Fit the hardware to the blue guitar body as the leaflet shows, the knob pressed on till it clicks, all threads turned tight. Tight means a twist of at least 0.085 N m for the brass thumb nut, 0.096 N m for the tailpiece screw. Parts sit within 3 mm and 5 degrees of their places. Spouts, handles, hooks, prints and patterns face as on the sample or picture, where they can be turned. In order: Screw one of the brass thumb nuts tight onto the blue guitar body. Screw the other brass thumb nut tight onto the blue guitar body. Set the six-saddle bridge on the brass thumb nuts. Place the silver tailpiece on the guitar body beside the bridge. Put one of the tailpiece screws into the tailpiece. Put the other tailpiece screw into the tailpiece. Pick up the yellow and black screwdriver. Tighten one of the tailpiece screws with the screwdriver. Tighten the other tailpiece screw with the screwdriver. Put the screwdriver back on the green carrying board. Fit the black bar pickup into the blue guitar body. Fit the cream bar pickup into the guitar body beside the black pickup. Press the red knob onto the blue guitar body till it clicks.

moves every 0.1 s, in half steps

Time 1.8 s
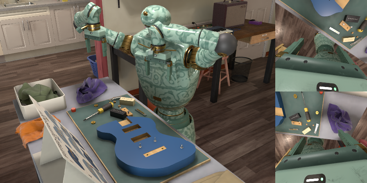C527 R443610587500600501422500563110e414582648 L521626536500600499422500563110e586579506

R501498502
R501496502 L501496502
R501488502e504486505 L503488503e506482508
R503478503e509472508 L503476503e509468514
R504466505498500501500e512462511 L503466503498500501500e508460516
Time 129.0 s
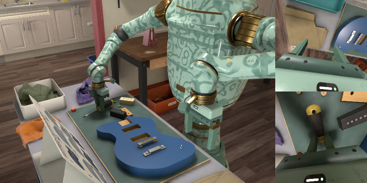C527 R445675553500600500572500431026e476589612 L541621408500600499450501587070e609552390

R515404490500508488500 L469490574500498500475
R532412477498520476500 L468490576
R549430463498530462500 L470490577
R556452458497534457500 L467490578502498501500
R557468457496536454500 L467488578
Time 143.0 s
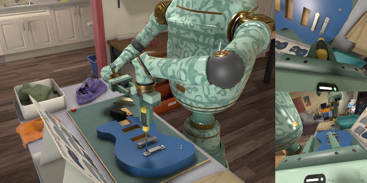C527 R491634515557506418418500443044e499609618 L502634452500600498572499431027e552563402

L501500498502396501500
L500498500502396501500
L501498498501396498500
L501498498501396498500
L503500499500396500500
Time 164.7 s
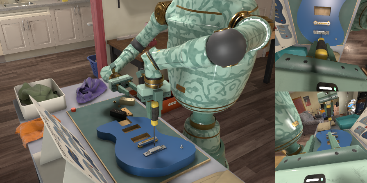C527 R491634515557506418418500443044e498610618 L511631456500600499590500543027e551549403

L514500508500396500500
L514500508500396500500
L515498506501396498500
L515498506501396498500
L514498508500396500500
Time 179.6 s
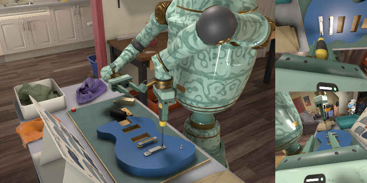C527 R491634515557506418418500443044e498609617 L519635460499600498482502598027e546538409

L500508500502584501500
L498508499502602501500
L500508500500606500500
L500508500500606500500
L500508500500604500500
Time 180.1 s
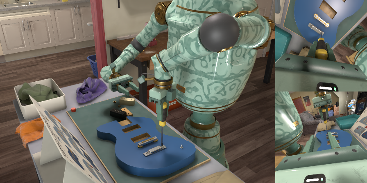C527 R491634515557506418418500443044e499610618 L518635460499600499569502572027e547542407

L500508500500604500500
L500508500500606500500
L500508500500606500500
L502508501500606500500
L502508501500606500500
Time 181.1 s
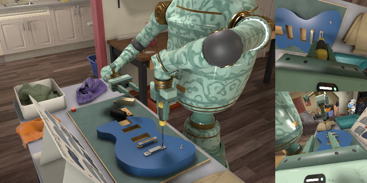C527 R491634515557506418418500443044e498609618 L519635461499600499538499408027e550551403

L501508498500606500500
L501508498499604502500
L503508499499606502500
L501508498499606502500
L501508498502606501500
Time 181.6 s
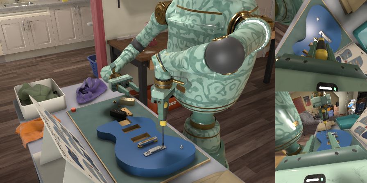C527 R491634515557506418418500443044e498609618 L519635461500600499443499418027e551555402

L499508497502606501500
L501508498501604503500
L501508498501598503500
L498508499502562501500
L498508499502522501500
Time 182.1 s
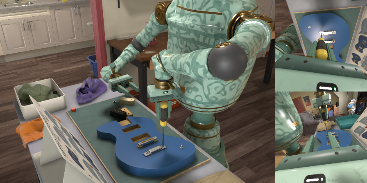C527 R491634515557506418418500443044e498609618 L519635461500600499402500479027e552559401

hold
hold
L500484500
L500466500501494503500
L500470500500462500500e499464502
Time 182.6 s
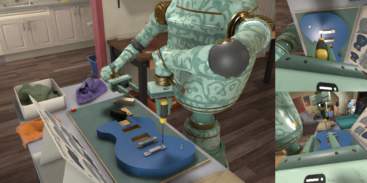C527 R491634514557506418418500443044e498610618 L519631461498600499404498474027e553556400

L500488500500428500500
L500498500500408500500
L501500498500398500500
L502500501500394500500
L502500501500394500500
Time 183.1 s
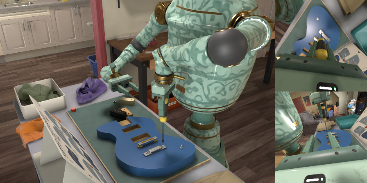C527 R491634515557506418418500443044e498609618 L519631461499600499463498407027e552550402

L500500500500394500500
L500500500500394500500
L501500498500394500500
L501500498500392500500
L500500500499392502500
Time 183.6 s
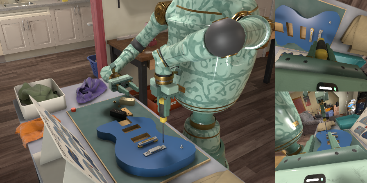C527 R491634515557506418418500443044e498609618 L519631460499600498560499420027e550545404

L500500500499394502500
L502498501500394500500
L502498501502394501500
L503500499502394501500
L501500498500394500500
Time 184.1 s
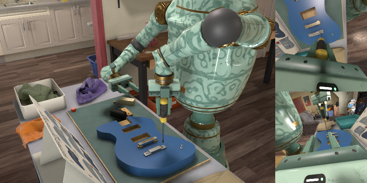C527 R491634515557506418418500443044e498609618 L519631460499600498600502510027e549539406

L500500500500394500500
L500500500500394500500
L502500501500392500500
L502500501500392500500
L500500500502394501500
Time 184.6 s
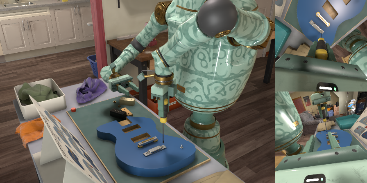C527 R491634515557506418418500443044e498609618 L519631460500600498543502590027e546534410

L500500500502394501500e501494503
L502500501500394500500e500498500
L502500501500394500500e501502498
L500502500500394500500e501508494
L500502500500396500500
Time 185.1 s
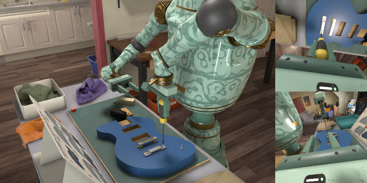C527 R491634515557506418418500443044e499609618 L519632460500600499446501584027e546533410

L501502498499410502500
L502502501499426502500
L502500501500450500500
L500502500502472501500
L500502500500488500500
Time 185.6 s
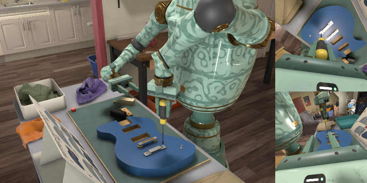C527 R491634515557506418418500443044e499609617 L519633460500600499412500547027e545531412

hold
hold
hold
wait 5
L500502500500502500500
L500508500500504500500
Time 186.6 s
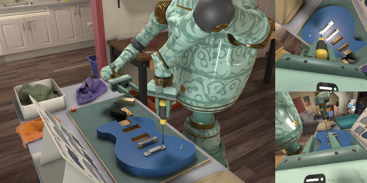C527 R491634515557506418418500443044e499609617 L519633460500600499412501547027e545531413

L502510501
L502510501
L502508501
L500506500502508501500
L500504500502544501500e507528483
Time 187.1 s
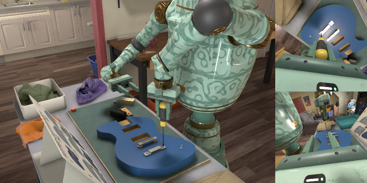C527 R491634515557506418418500443044e499609617 L519635460500600499414501550027e544533413

L498504499502582501500e512544475
L498504499502600501500
L498504499502604501500
L497504501502606501500
L499504502502604501500
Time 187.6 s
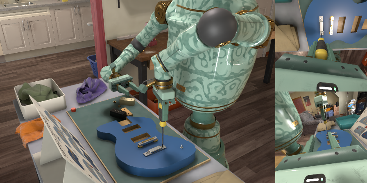C527 R491634515557506418418500443044e499609617 L519635460500600498485502599027e546540408

L499504502502604501500
L499504502503604499500
L499504502503604499500
L499504502502606501500
L497500501499604502500
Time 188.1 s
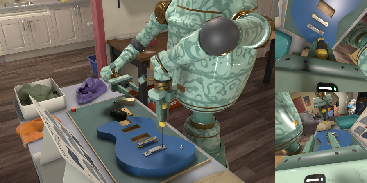C527 R491634515557506418418500443044e499609617 L518636460500600499575501566027e548545406

L499500502502602501500
L499500502502602501500
L499500502501604503500
L501500503501604503500
L501498503502604501500
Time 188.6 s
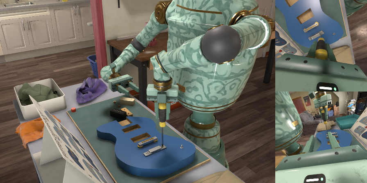C527 R491634515557506418418500443044e499609617 L518636461500600498596500474027e549549404

L501498503502602501500
L501500503502602501500
L501500503502604501500
L501500503502604501500
L502500504502602501500e509524492
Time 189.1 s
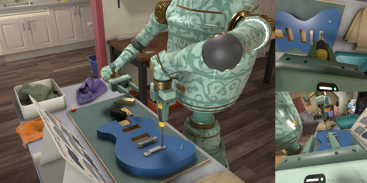C527 R491634515557506418418500443044e499609617 L518636461500600498531498405027e550553403

L500500500500492500500
hold
L500498500500480500500
hold
hold
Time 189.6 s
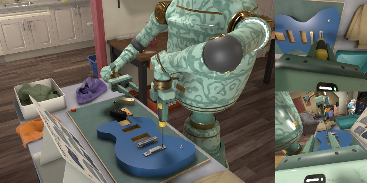C527 R491634515557506418418500443044e499609617 L518636461500600498534498406027e550554403

L500500500500508500500
L500500500500520500500
L502502501500526500500
L502502501500524500500
L502502501500514500500
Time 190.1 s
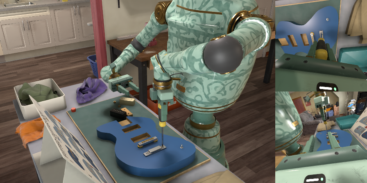C527 R491634515557506418418500443044e499609617 L518636461500600498518498402027e550555403

L501502498500506500500
hold
hold
L502492501
L501478503500498500500
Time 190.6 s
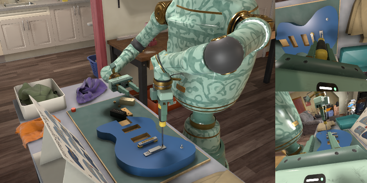C527 R491634515557506418418500443044e499609617 L518636461499600498517498401027e550555403

L496458511500476500500
L490452522500448500500e482446520
L485470531500424500500
L482490536500408500500
L483500538500400500500
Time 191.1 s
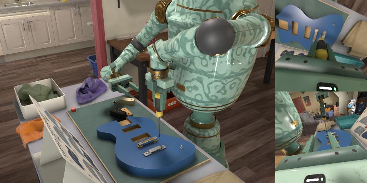C527 R491634515557506418418500443044e499609617 L515628467499600498566499425027e544544409

L482498540500400500500
L482498540500400500500
L483498538500400500500
L483500538500400500500
L483498538500400500500
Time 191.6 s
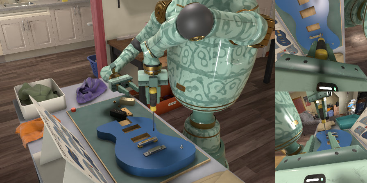C527 R491634515557506418418500443044e499609617 L510628478500600498599500511027e534537422

L483498538500400500500
L482498540500400500500
L480500539499400502500
L481500537499400502500
L483498538500400500500e487468564
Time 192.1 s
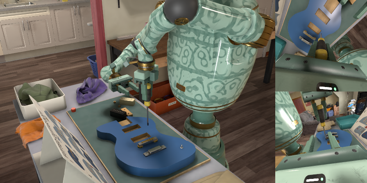C527 R491634515557506418418500443044e499609617 L504628489500600498548501588027e528530437

L483498538500400500500
L480498539499400502500e490484554
L481498537501404503500e488508530
L487500532501420503500e488520514
R502500497 L489500524500438500500e492516507
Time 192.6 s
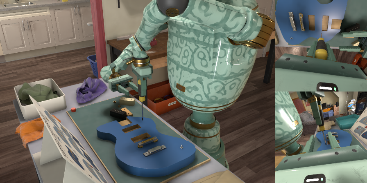C527 R491634515557506418418500443044e499609617 L499628500500600499461501592027e525528450

R511500485 L493498517500458500500e495510504
R521498471 L497498510500476500500e496508502
R528498463 L498498503502490501500
R528498459
R526498462 L503500499500500500500
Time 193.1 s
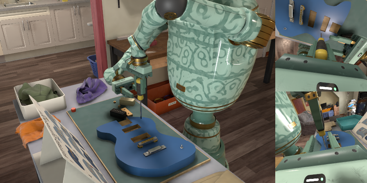C527 R497634507558506418418500442044e499613613 L498628502500600499442500581027e524530450

R522500469
R517500478
R511498485 L500498500
hold
hold
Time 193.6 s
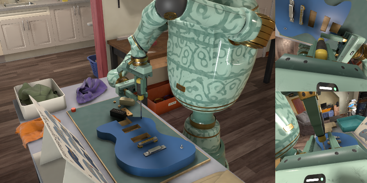C527 R500634501558506418418500442044e500615610 L498628502500600499442500581027e524530450

hold
R502500501500500500460
R502500501500500500460
R502500501500500500474
L498498499499500502500
hold
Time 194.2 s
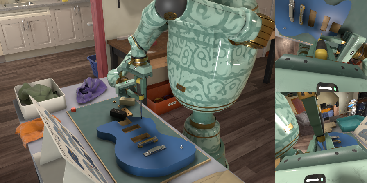C527 R500634501557506418418500443026e500615610 L498628502500600499442500581027e524530450

hold
L499498497499500502518
hold
L500500500
hold
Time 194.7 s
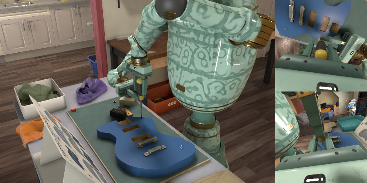C527 R500634501557506418418500443026e500615610 L498628502499600499442500581045e524530450

hold
hold
L502472501
L502442501
R503498499 L501418498
R502500501499498502500 L504406493
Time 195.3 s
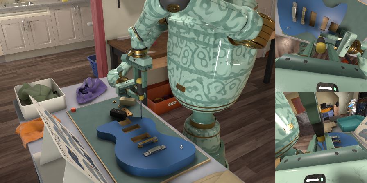C527 R500634501557506418418500443026e500615610 L498617502499600499442500581045e527523449

R491504511500492512500 L515422469
R479510525503482523500 L526450441
R471516534505472532500 L537482420
R463520541503468539500 L542508406
R460522546504466541500 L543518405
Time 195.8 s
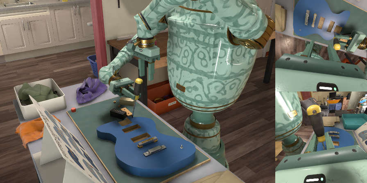C527 R494638508569522431433483428026e490609609 L506606485499600499442500582045e539515432

R459522548503464543500 L545518406
R456522549503464543500 L546518404
R455520546506464542500 L546518404
R454522548506464542500 L543518405
R454522548503464543500 L543518405
